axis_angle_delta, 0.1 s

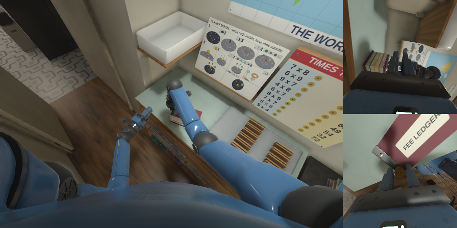R 580 31 115, 0 0 -100, -82 -58 0, 35. L 556 178 140, 87 -49 0, 0 1 100, 13. Base. Camera 99 6 857, 52 4 -85, 8 -100 0

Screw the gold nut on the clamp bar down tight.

right position: 0.0 0.0 0.0; rotation: 0.00 0.00 1.00 25.5
left position: 0.0 0.0 0.0
base: 0.0 0.0 0.0
